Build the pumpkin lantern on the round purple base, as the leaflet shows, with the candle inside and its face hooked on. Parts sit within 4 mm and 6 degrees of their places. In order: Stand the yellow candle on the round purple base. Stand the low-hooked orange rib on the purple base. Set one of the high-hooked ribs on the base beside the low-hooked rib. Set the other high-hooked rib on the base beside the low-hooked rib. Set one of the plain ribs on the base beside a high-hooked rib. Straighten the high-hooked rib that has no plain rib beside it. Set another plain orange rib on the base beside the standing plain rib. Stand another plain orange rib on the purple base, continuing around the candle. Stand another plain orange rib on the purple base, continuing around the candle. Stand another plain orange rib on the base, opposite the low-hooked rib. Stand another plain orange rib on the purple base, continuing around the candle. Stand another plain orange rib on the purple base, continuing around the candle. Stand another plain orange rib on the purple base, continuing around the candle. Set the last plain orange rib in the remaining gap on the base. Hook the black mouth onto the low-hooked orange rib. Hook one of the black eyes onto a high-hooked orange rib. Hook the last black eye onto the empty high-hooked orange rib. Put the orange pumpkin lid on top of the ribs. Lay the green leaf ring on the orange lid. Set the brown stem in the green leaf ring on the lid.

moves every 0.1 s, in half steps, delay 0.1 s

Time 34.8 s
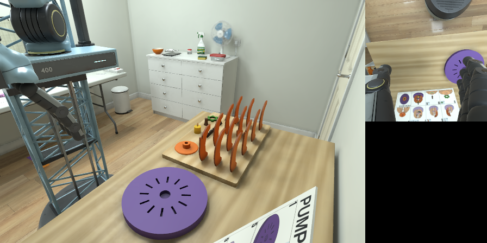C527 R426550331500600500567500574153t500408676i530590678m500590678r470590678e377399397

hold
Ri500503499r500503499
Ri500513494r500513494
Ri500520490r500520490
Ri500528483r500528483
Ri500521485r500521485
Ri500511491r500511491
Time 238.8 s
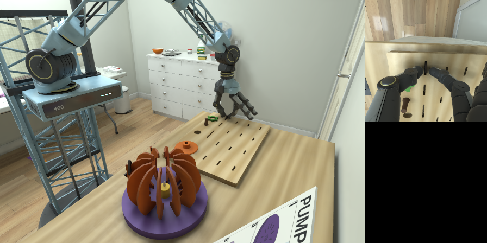C527 R554605481507600495583491445009t500483676i530625657m500515678r470624657e466461458

Rt500505500m500495500
Rt500505500m500495500
Rt500505500m500495500
Rt500502499i500499501m500497499r500499501
R498498500t500503498i500494505m500494497r500493506
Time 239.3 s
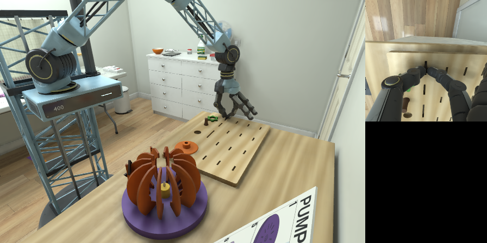C527 R554605481507600495583491445002t500487677i530624657m500512679r470624657e466461458

R498488500i500493506
R498474498t500506498i500492506m500492497r500492506
R496460494i500492506r500492506
R489454483500502500500i500492506r500492506
R469456458500506500500i500492505r500492505
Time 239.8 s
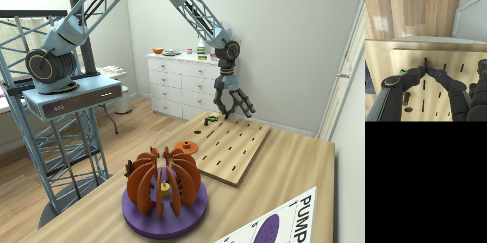C527 R553598479507600495583491444001t500488676i530613666m500512678r470613667e462457457

R448464435500510500500
R435470416500512500500i500496502r500496502
R432470409500514500500i500497502r500498501
R430470405500514502500
R428468405500514502500e436456460
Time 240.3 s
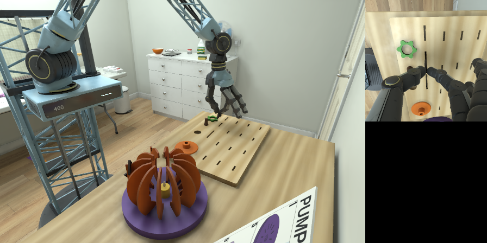C527 R538590459507600494576491436001t500488676i530606671m500512678r470606670e448444449

R428468403500514502500
R428470403500514502500
R428470405500514502500
R428470407500514502500
R428468405500514500500
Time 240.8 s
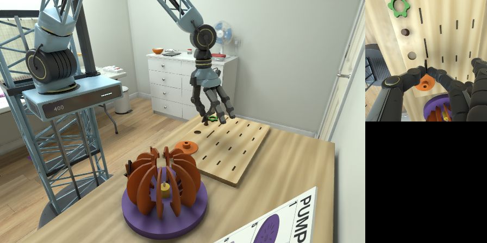C527 R520582435506600494568491427001t500488676i530605671m500512678r470606670e431434441

R430470405500514500500
R430470405500514502500
R430470407500514502500
R428468405500514502500
R428470405500514502500
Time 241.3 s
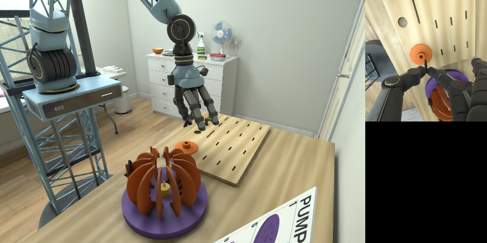C527 R502574411506600493558491419001t500488676i530605671m500512678r470606670e415427437

R430470405498514502500
R430470405498514502500
R428470407500514500500
R430474409500514500500
R443492424500512502500e473496482
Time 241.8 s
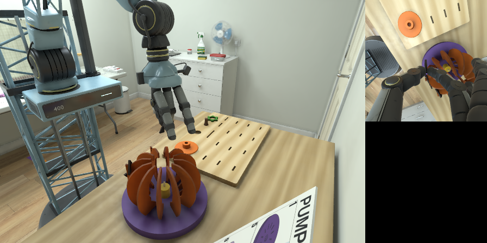C527 R483567387505600493548491413001t500488676i530605671m500512678r470606670e403423435

R459510445500508502500
R478526467
R489530485498502500500
R496520498
hold
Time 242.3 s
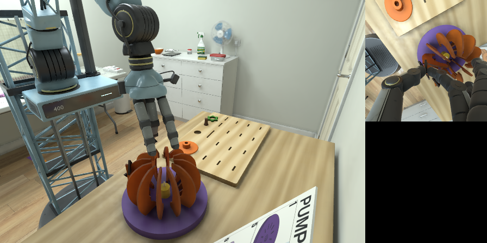C527 R478572379504600492544491411001t500488676i530605671m500512678r470606670e403425431

R500500500
hold
hold
R500500500
R500504500500500498500
R500506498498500498500
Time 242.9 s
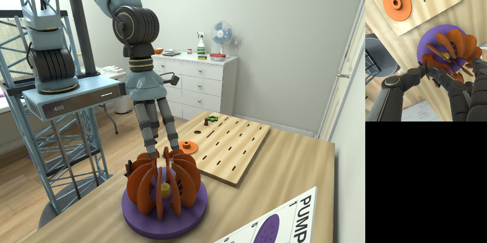C527 R478572379505600492544491411001t500488676i530605671m500512678r470606670e403425431

R500508498498500498500
R502508498498500496500
R502508498498502496500
R500508498
R500510500496500498500
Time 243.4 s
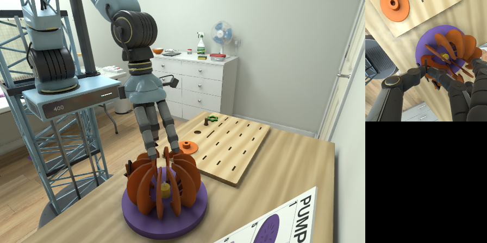C527 R478574379507599490544488411001t500488676i530605671m500512678r470606670e404425430

R500512502494500498500
R498512502494500496500
R500510502494500498500
R498506500496500498500
R500504502
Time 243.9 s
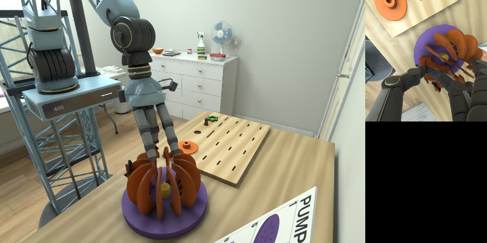C527 R478577379509599486543483411001t500488676i530605671m500512678r470606670e405425432

R498504502498500498500
hold
R500502500498500500500
hold
R500500500
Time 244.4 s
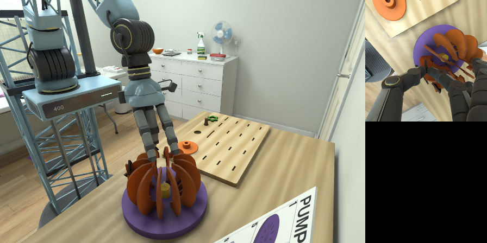C527 R478578379510598485543482412001t500488676i530605671m500512678r470606670e405425432

hold
Rt500498500m500499500
Rm500499500
Rm500499500
Rt500498500m500499500
hold
Rt500498500
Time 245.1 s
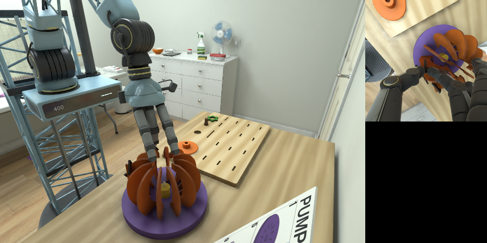C527 R478577379510598485543482412004t500484676i530605671m500512679r470606670e405425432

hold
Rt500498500
hold
hold
R500494500t500502499i500520486m500501499r500519487
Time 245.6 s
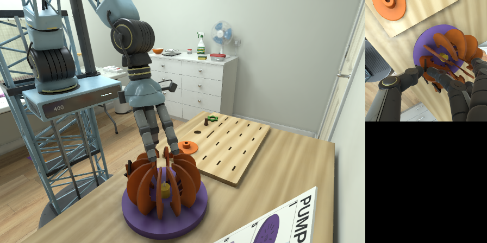C527 R478577379510598485543482412006t500482677i530605671m500511679r470606670e405425432

R498486502t500499499i500518487m500505499
R498480504t500496500i500515488m500508500
R498478504t500492500m500511500
R500468502t500489500m500512500
R500462504500498500500t500488500m500512500
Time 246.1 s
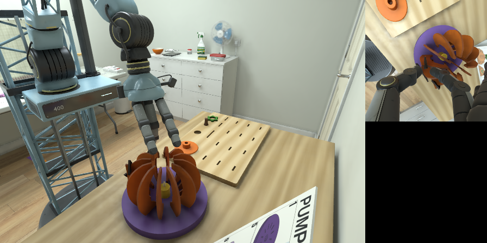C527 R478572380510598485543482412022t500476676i530624657m500522678r470624657e402423435

R505472512502486500500t500489500m500511500
R515492523502472502500m500507500
R528516536504456504500
R535528548504442504500
R538536557504434504500
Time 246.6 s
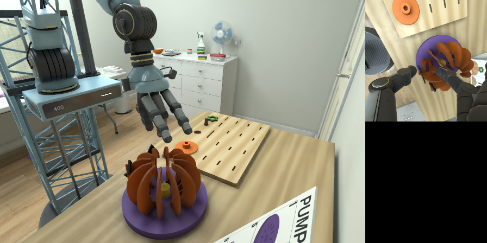C527 R482572387511599490567485427044t500466676i530624657m500533678r470624657e401423434

R540536557504430504500
R540536557504430506500
R540536557504430506500
R540538559502430506500
R540538559502430506500e537530456
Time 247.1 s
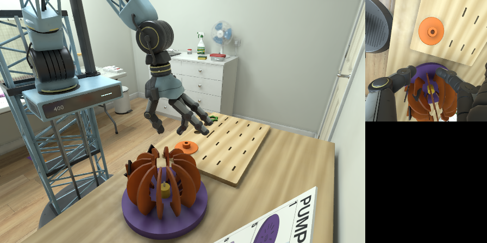C527 R492581402509600498598491480044t500466676i530624657m500533678r470624657e409429425

R540536559502432506500
R540536557500432506500
R539534555500436504500
R535532550498444504500
R520530531500464502500
